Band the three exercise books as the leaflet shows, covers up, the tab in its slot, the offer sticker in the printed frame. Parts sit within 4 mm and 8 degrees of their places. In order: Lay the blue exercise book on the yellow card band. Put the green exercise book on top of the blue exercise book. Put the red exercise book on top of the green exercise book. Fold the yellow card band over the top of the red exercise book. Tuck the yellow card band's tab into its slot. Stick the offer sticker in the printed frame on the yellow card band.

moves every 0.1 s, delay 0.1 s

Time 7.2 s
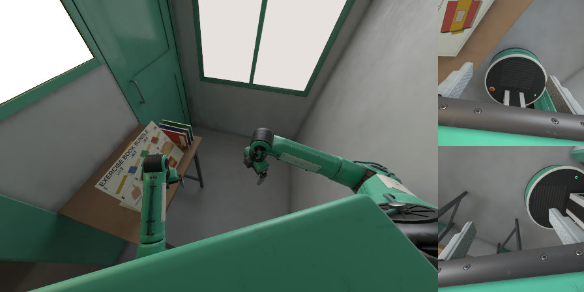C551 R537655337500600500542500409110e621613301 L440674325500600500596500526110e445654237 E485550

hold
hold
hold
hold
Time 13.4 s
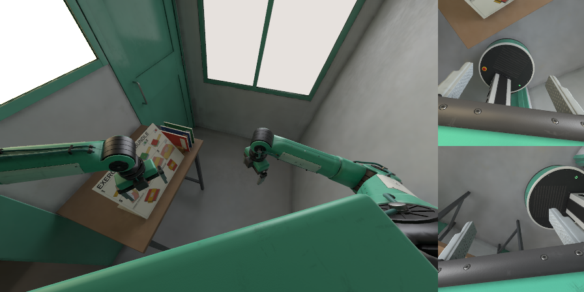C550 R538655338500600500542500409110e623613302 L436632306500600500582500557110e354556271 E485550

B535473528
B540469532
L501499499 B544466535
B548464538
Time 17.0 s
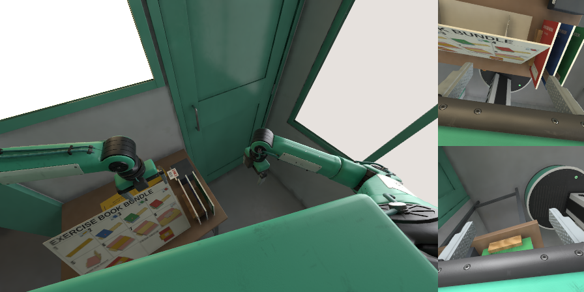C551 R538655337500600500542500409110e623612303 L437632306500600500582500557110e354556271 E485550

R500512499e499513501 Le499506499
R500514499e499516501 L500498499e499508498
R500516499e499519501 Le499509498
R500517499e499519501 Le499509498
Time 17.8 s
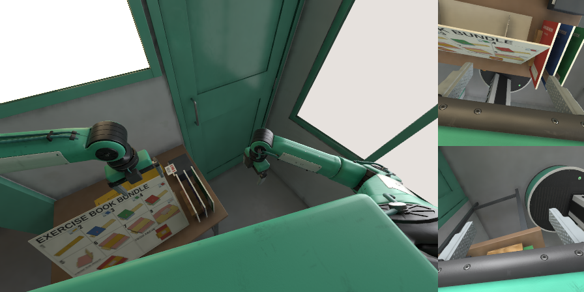C551 R538655337500600500542500409110e623612303 L437619306500600500582500557110e353548269 E485550

R500504499
hold
hold
hold
hold
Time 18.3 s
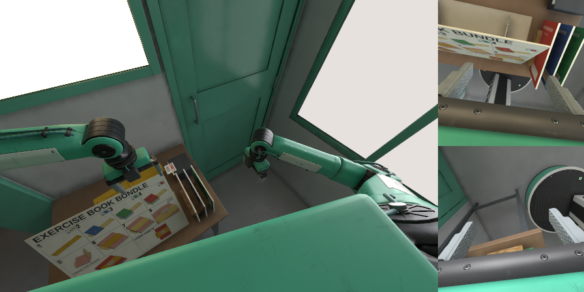C551 R538655337500600500542500409110e623612303 L437617306500600500582500557110e353548269 E485550

L512505504500500500475
L525511510500500500460
L537515515500500500460
L543517519501500500460
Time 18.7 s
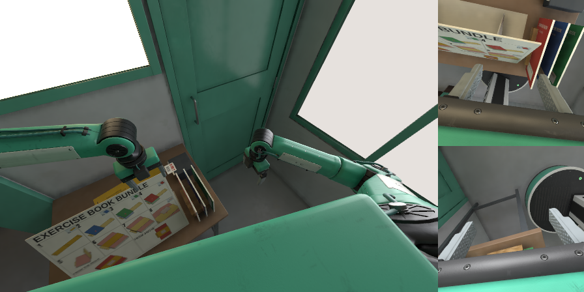C551 R538655337500600500542500409110e623612303 L443620309500600499582500557072e357549275 E485550

L546519519501500500462e540511544
L546519518e542510541
L544520518
L539523516
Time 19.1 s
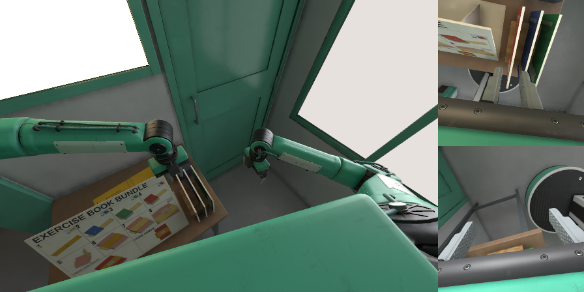C551 R538655337500600500542500409110e623613303 L462629317500600499582501557026e373554292 E485550

L525534509
L510542504
L501539500e505522502
L498528498
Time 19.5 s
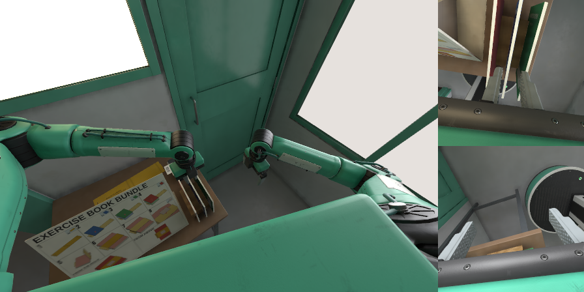C551 R537655337500600500542500409110e623613303 L471644321500600499582501557026e384564301 E485550

L499514498
hold
hold
hold
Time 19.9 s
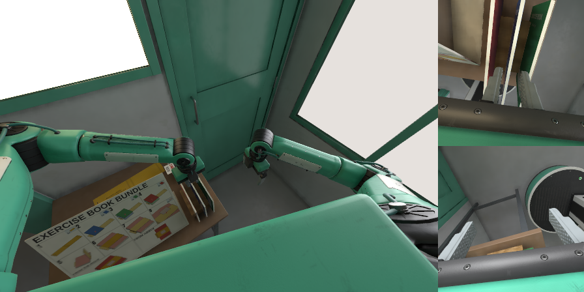C551 R538655337500600500542500409110e623612303 L471649321500600500582500557026e385567301 E485550

hold
hold
L499499499
L498499499
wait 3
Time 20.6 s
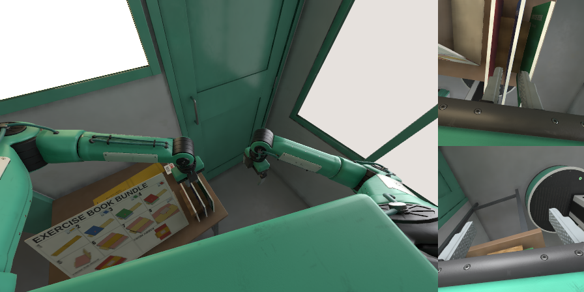C551 R538655337500600500542500409110e623612303 L471649322500600500582500557026e385567301 E485550

L499508498
L499516498
L499524498
L500526498
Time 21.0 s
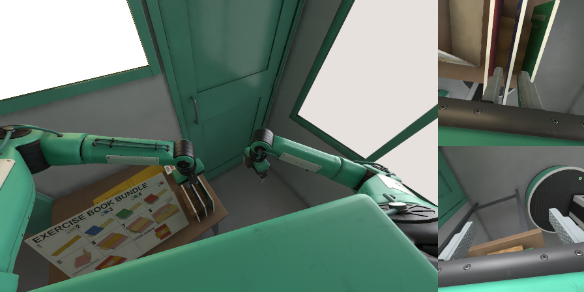C551 R538655337500600500542500409110e623612303 L470654321500600500582500557026e385569301 E485550

L500523498
L500515498e502508500
L499506499e500502500
L499501499
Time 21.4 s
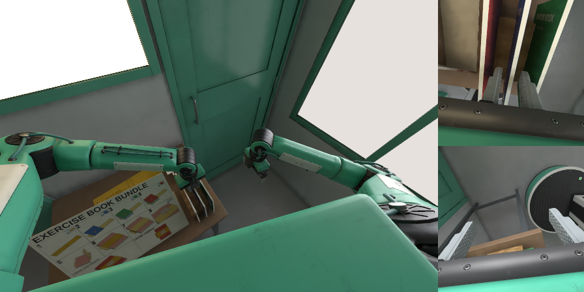C551 R538655337500600500542500409110e623612303 L471662321500600500582500557026e387575301 E485550

hold
L499499498500499499474
hold
L500499499500500500500
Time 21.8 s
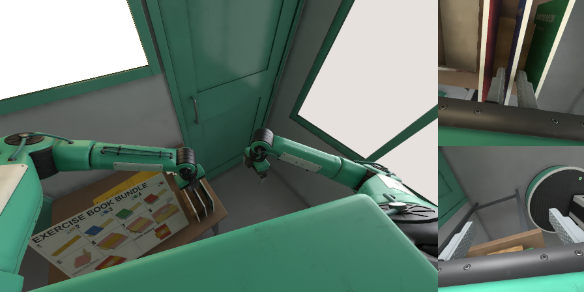C551 R538655337500600500542500409110e623612303 L470662321501600500582500557008e386575301 E485550

L500500499
L500499499
L499493499
L499486499
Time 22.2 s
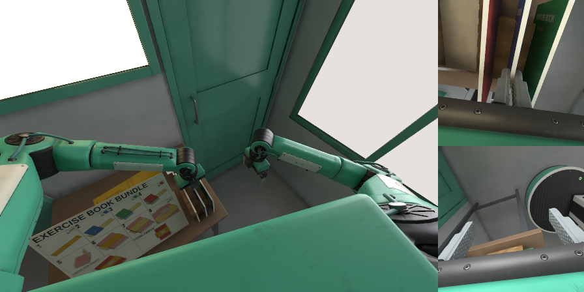C551 R538655337500600500542500409110e623612303 L471662321500600500582500557005e386575301 E485550

L499476499
L499469498e496480501
L499472499
L500480499
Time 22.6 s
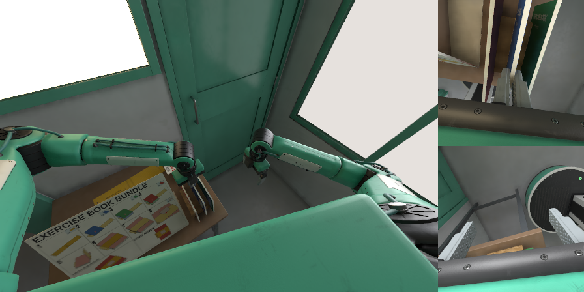C551 R538655337500600500542500409110e623612303 L471652321501600500582500557005e385570301 E485550

L500490499
L499496499
hold
hold
L493491508
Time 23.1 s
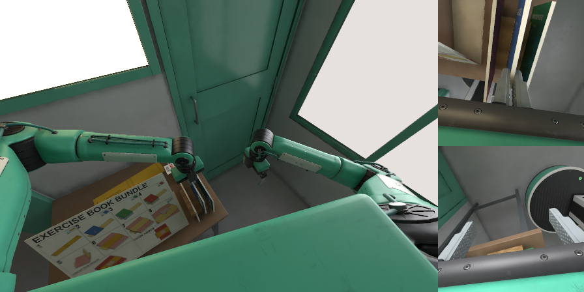C551 R538655337500600500542500409110e623612303 L470649321500600500582500557005e384567301 E485550

L485485520
L476487533
L470494541e491494494
L467497545e492494495
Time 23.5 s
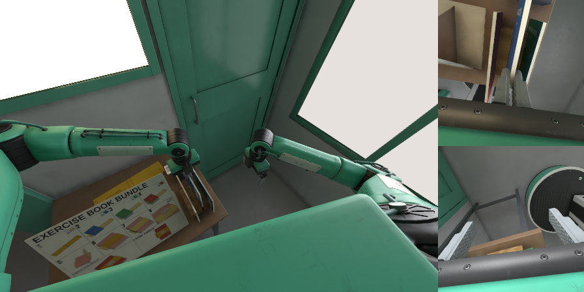C551 R538655337500600500542500409110e623612303 L465645329500600500582500557005e381564299 E485550

L467497546e495495497
L468498545
L468497545
L467497544500500501500
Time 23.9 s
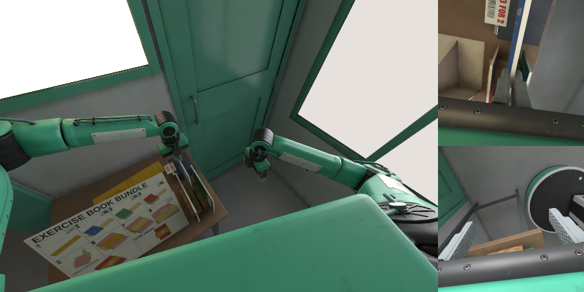C551 R538654337500600500542500409110e623612303 L452643348501600499582500557005e379562297 E485550

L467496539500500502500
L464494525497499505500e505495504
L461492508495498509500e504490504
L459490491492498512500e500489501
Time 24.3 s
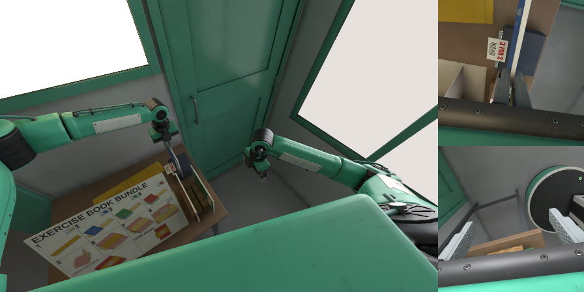C551 R538654337500600500542500409110e623612303 L437642364498600497582503557005e380562298 E485550

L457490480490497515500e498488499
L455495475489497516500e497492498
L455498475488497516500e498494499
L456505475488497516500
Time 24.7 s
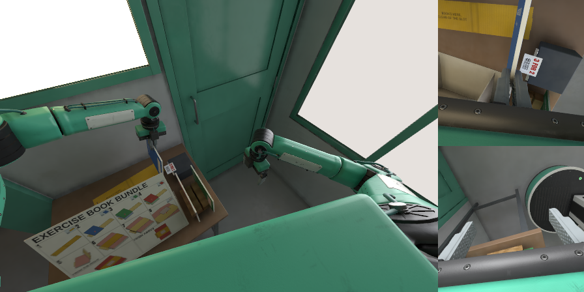C551 R538655337500600500542500409110e623612303 L419640359479596484577527558005e378557297 E485550

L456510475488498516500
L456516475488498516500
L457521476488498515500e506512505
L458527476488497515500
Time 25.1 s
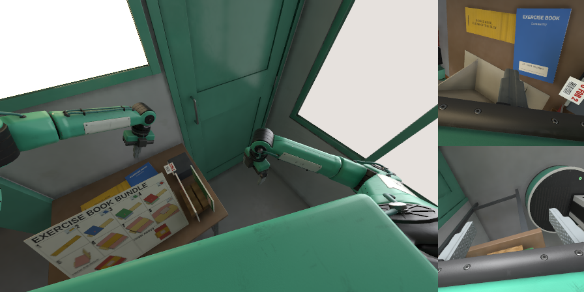C551 R538655337500600500542500409110e623612303 L401643349460585467566552554000e377558296 E485550

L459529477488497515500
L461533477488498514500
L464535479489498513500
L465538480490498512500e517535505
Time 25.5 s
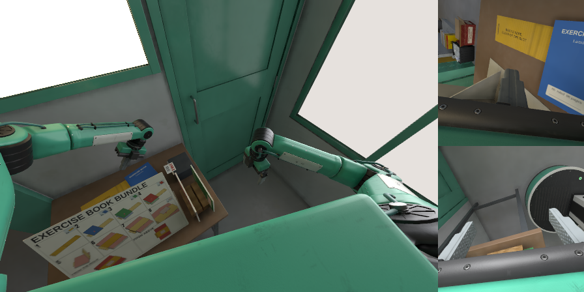C551 R538654337500600500542500409110e623612303 L384655339445568450551574545000e380566297 E485550

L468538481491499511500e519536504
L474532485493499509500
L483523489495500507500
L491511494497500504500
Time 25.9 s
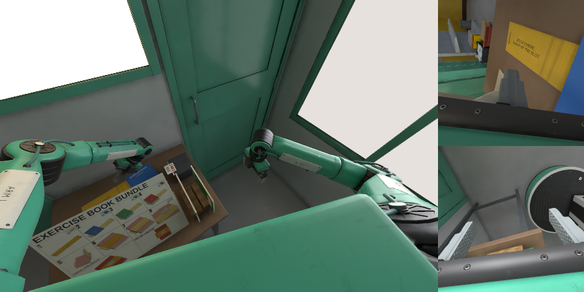C551 R538655337500600500542500409110e623612303 L371672332438551440537586535000e386581298 E485550

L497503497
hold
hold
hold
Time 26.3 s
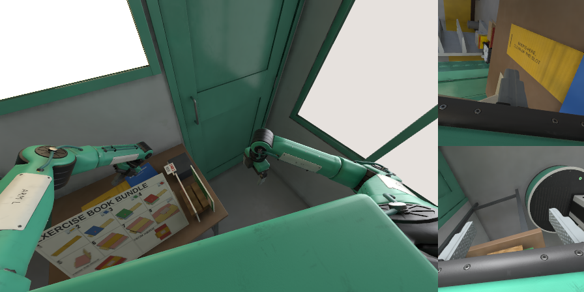C551 R538655337500600500542500409110e623612303 L368675331436547439534588532000e388585298 E485550

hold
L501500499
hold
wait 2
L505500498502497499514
